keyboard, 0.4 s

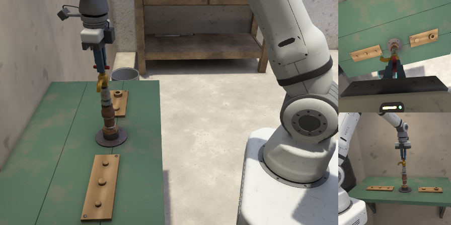R -191 382 759, 0 100 0, 13 0 99, 10. Base. Camera 647, 0 58 81, 100 -1 0

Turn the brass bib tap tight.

> e4 z49
